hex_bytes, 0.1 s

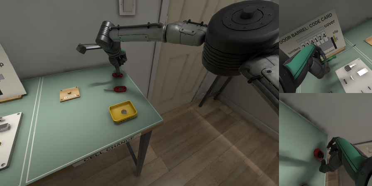R -86 299 496, 23 97 5, -17 -1 99, 29, tips 16 16 107, 16 78 108, 6 43 74, -10 40 66, -21 39 60. L -519 217 184, 27 96 11, 40 -1 -92, 2, tips 18 -33 107, 19 -57 108, 7 -44 68, -10 -41 61, -20 -38 55. Base. Head -14 27. Camera 1188, 4 67 74, 100 -6 0

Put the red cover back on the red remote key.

8127FC827800800800B23800800800800800800800800800800800800800800800800800800800800800FFF800800800800800800800800800800800800800800800800800800800800
